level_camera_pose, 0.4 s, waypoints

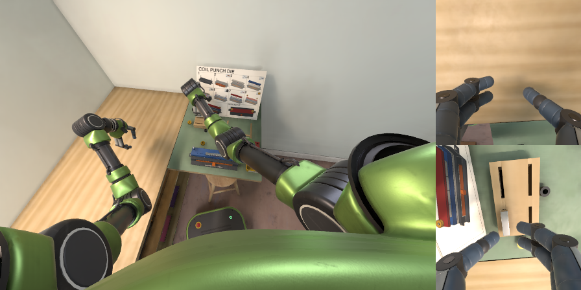R -116 693 643, 0 100 -1, -14 -1 -99, 24, tips 0 -21 145, 12 20 147, -12 20 147. L -464 665 402, 0 100 0, 31 0 95, 40, tips 0 29 145, 12 -28 147, -12 -29 146. Base. Head -12 60. Camera 790, 0 87 50, 100 0 0
R471673411500600499486499401024t500500500i500500500m500500500 L384666351500600500531500595040t500500500i500500500m500500500 B500500500 E500500

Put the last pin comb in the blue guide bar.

R471685412500600500488500401024i500499500 L384666350500600500531500595040
